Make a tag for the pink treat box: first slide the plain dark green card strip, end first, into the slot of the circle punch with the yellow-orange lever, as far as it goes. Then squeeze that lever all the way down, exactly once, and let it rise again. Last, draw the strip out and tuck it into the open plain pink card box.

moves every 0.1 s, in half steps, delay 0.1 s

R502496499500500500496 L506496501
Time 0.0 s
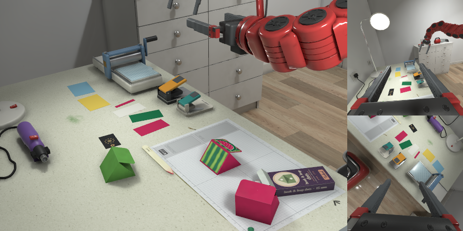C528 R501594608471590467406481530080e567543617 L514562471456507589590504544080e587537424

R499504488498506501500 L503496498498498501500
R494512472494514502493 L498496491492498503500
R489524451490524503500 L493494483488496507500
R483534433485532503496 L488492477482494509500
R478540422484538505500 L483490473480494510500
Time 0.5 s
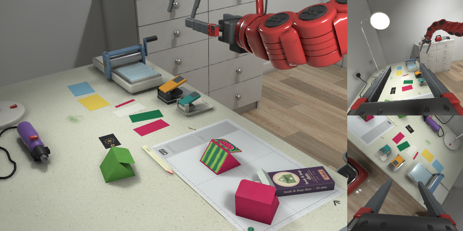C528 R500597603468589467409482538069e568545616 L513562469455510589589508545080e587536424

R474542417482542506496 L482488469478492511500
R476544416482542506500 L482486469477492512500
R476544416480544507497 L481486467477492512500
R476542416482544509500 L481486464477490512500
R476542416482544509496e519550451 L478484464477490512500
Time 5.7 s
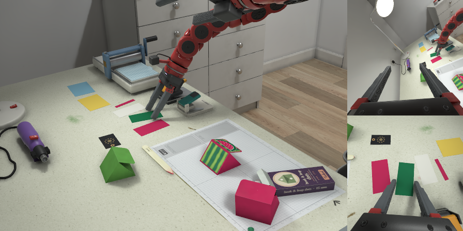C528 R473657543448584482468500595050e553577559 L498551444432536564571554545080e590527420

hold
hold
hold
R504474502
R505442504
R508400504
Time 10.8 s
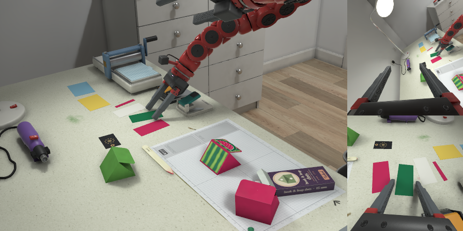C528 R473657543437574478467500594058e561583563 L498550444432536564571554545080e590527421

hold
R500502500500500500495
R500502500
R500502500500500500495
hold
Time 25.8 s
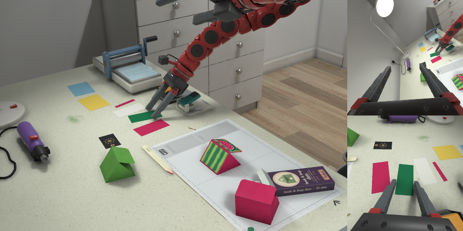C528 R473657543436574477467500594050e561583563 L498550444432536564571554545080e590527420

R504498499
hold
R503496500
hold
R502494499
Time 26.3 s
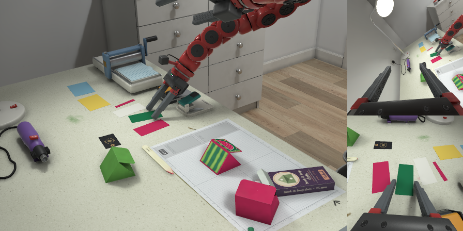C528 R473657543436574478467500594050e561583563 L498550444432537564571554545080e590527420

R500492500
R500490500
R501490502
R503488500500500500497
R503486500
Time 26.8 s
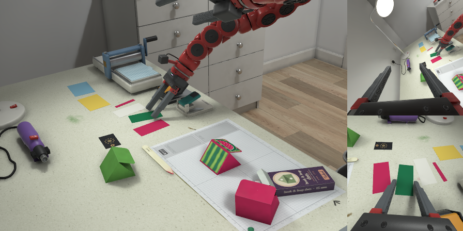C528 R473656543437574477467500594048e561583563 L498550444432537564571554545080e590527420

R503488500
R503492500500500500497
hold
R503498500500500500497
R503496500
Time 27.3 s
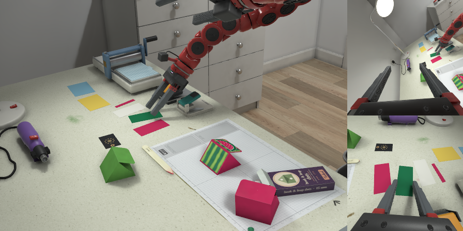C528 R473654543437574478467500594042e562582564 L498550444432537564571554545080e590527420

R503496500500500500497
hold
R503498500500500500497
hold
R500498500500500500497
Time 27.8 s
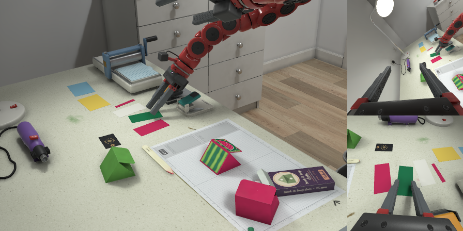C528 R473654543437574478467500594033e562582564 L498550444432537564571554545080e590527420

hold
R500496500500500500497
R503496500
R503496500500500500497
hold
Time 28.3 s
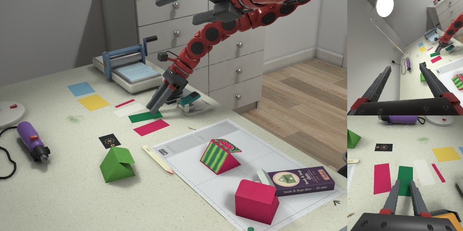C528 R473654543437574478467500594027e562582564 L498550444432537564571554545080e590527420

R503498500500500500497
hold
R503498500500500500497
hold
R503496500500500500497
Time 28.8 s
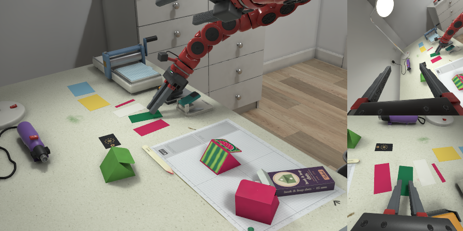C528 R473654543437574477467500594018e562582564 L498550444432537564571554545080e590527420

hold
R502498499500500500497
hold
R501498502500500500497
R501496502
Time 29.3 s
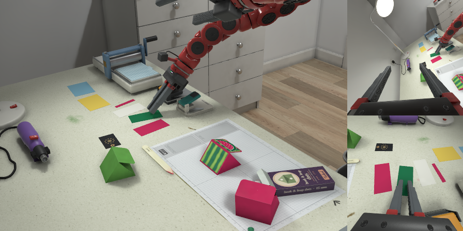C528 R473654543437574477467500594012e562582564 L498550444432537564571554545080e590527420

R501496502500500503497
hold
R503498500500500500540
R502496499500500500540
R502496499500500500540
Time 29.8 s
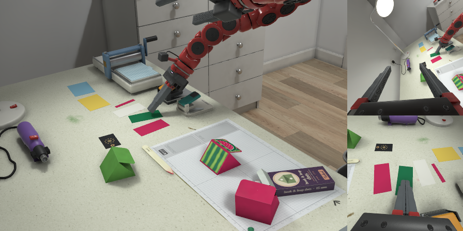C528 R473654543437574477467500594000e562582564 L498550444432537564571554545080e590527420

R503496500500500500540
R503498500500500500540
R503498500500500500527
hold
hold
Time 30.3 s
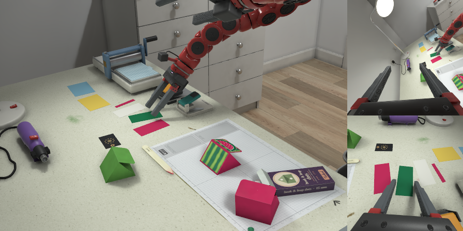C528 R473654543437574477466500594056e562582564 L498550444432537564571554545080e590527420

R503498500
R507502502
R510508503
R510510503
R506510501
R504508499
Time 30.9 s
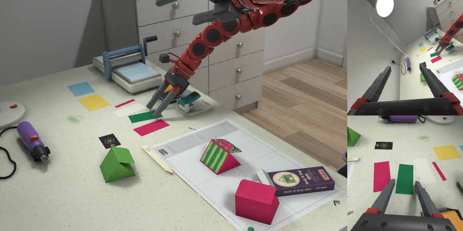C528 R474656543437574477467500594056e562583564 L498550444432537564571554545080e590527420

R503506500
hold
R501502502
hold
hold
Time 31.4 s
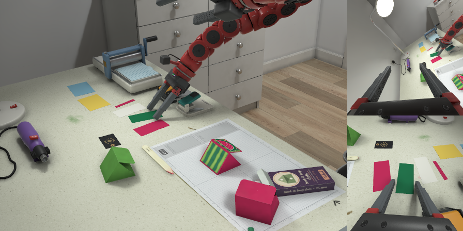C528 R474657543436574477467500594056e562583563 L498550444432536564571554545080e590527420

hold
R501504502
R501506502
hold
hold
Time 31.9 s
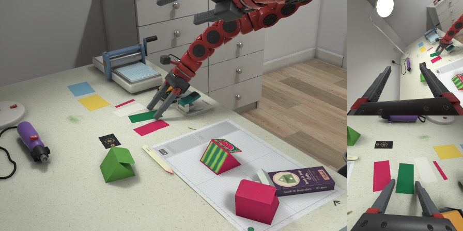C528 R474657543436574477467500594056e562583563 L498550444432536564571554545080e590527420

hold
hold
hold
hold
hold
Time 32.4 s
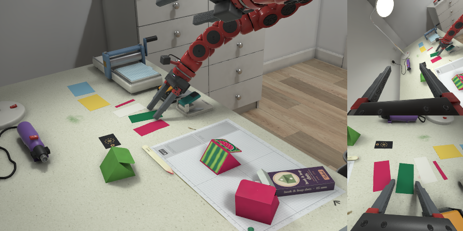C528 R474657543436574477467500594056e562584563 L498550444432536564571554545080e590527420

R501506502498500497500
R501504502
R502504499
hold
hold
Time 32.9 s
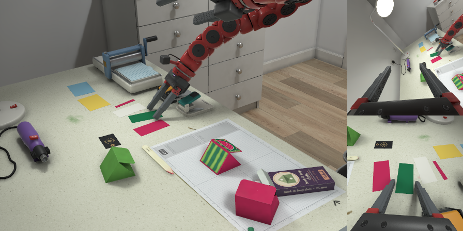C528 R474657543436574477467501594055e562583563 L498550444432536564571554545080e590527420

hold
R502504499502500499500
R502504499504500499500
R502504499504500499500
hold
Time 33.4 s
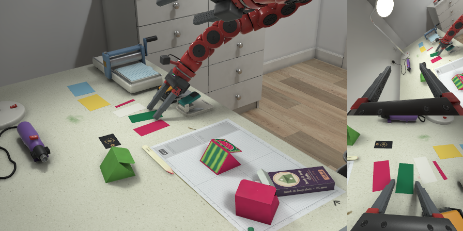C528 R474657543436574478467499594056e562583563 L498550444432536564571554545080e590527420

R502504499503500500500
hold
hold
hold
R503506500499500498500
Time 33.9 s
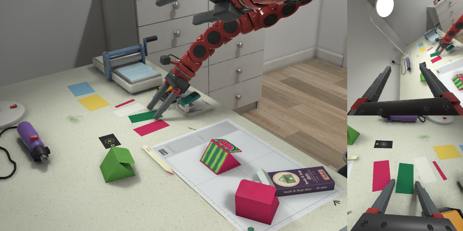C528 R474657543436574478467499594056e562583563 L498550444432536564571554545080e590527420

R503508500496500498500
hold
hold
hold
R502508499
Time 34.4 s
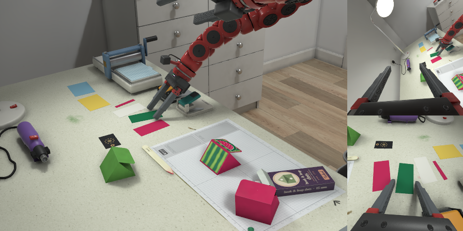C528 R474657543436573477467500594055e562584563 L498550444432536564571554545080e590527420

hold
hold
L501498502
R502508499500500497460
R502508499500500497460
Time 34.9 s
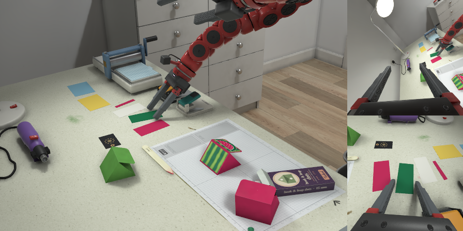C528 R474657543436573477467500594056e562584563 L498550444432536564571554545080e590527420

R500508500500500497460
hold
R502508499500500497490
R503508498500500497490
R504508499500500497490
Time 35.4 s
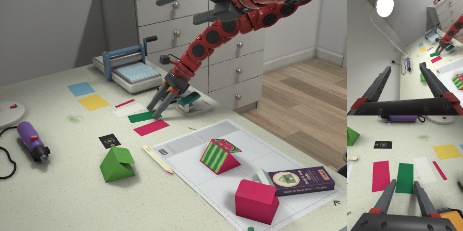C528 R474657543436574477467500594050e562583563 L498550444432536564571554545080e590526420

hold
hold
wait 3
R504504499
R504502499
R503500500
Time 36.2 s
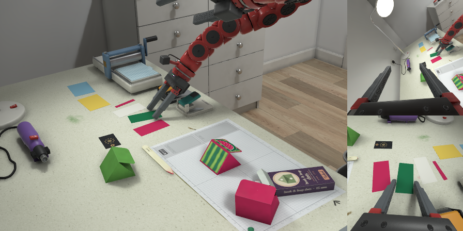C528 R474657543436574478467500594049e562583563 L498550444432536564571554545080e590527420

R503498500
R503496500
R502494499
R502490499
R502490499500500500490
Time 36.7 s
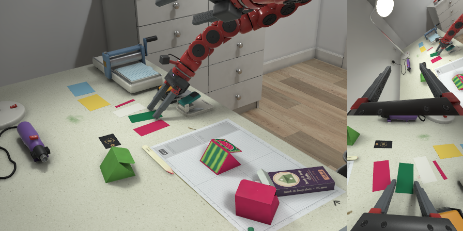C528 R474656543437574478467500594047e562583564 L497550444432537564571554545080e590527420

R502490499501500502460
hold
hold
hold
hold
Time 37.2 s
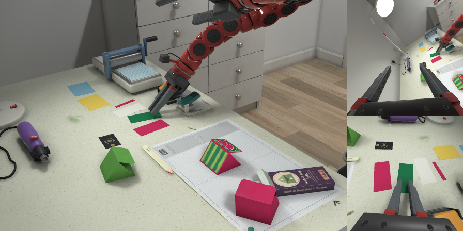C528 R474655543437574478467500594010e562583564 L498550444432537564571554545080e590527420

R502496499500500500540
R503496500500500500540
R503496500500500500540
R503498500500500500540
R501498502500500500539
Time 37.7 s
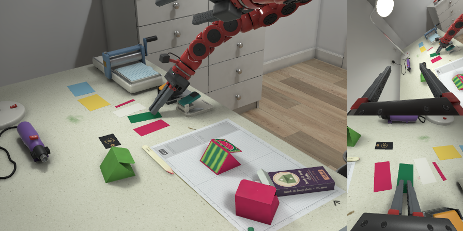C528 R474655543437574478467500594016e563583564 L497550444432537564571554545080e590527420

hold
hold
hold
hold
R500500500
R497504500
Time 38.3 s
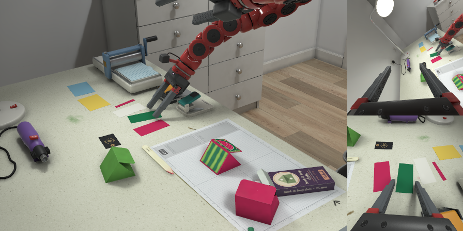C528 R474655543437574478467500594055e562583564 L497550444432537564571554545080e590527420

R497508500
R499508498
R500508497
R499508498
hold
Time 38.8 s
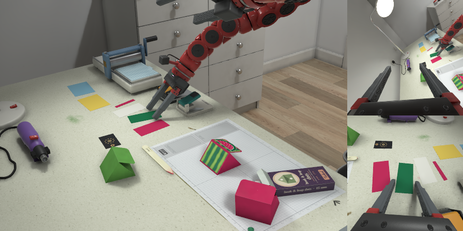C528 R474657543436574478467500594055e561583563 L498550444432536564571554545080e590527420

hold
hold
hold
hold
hold
